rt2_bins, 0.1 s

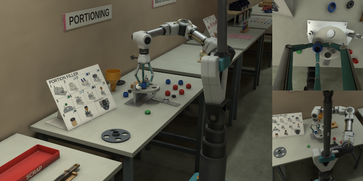R 498 -21 137, 0 -1 -100, -42 -91 1, 32, tips 0 -23 198, 19 12 198, -19 10 199. Base. Camera -580 1940 900, 47 -81 -34, -87 -50 0

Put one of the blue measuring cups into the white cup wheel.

0 128 128 127 128 128 128 230 128 128 128 128 128 128 128 128 128 128 128 128
